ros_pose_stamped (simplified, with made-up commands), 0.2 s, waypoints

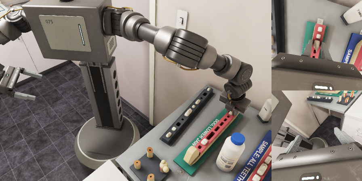R 355 -70 252, -31 79 -52, 95 28 -15, 110. L 194 781 75, -28 20 -94, 59 81 0, 28. Base. Camera 874 498 764, -72 -18 -66, -20 98 -5
right_pose: {position: {x: 0.3550, y: -0.0704, z: 0.2522}, orientation: {x: -0.554, y: -0.675, z: -0.236, w: 0.427}}
right_gripper: {position: 0.1100}
left_pose: {position: {x: 0.1938, y: 0.7813, z: 0.0753}, orientation: {x: -0.304, y: -0.937, z: -0.052, w: 0.164}}
left_gripper: {position: 0.0277}
base: {forward: 0.0000, left: 0.0000, turn_left: 0.000}

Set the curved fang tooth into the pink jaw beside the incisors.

right_pose: {position: {x: 0.3549, y: -0.0708, z: 0.2520}, orientation: {x: -0.553, y: -0.675, z: -0.237, w: 0.428}}
left_pose: {position: {x: 0.1936, y: 0.7809, z: 0.0952}, orientation: {x: -0.304, y: -0.937, z: -0.052, w: 0.164}}
